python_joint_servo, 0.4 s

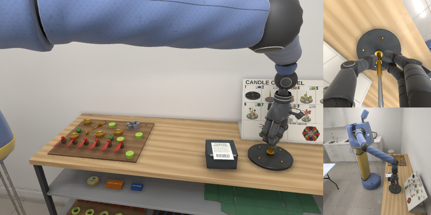R joints 82 53 -105 53 -69 9 -58, 847 -728 94, 1 0 -100, -87 49 -1, 10, tips 0 -9 176, 15 27 178, -15 19 176. Torso joints 902. Base. Camera -92 -703 638, 80 43 -41, 45 -89 -5
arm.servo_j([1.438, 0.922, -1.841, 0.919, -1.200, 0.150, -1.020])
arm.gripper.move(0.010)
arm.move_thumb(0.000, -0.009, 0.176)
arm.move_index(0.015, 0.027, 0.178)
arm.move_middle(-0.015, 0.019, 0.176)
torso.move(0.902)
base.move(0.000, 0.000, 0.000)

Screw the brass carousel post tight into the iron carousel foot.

arm.servo_j([1.369, 0.950, -1.686, 0.940, -1.261, 0.063, -0.241])
arm.gripper.move(0.000)
arm.move_thumb(0.000, 0.011, 0.165)
arm.move_middle(-0.015, -0.003, 0.167)
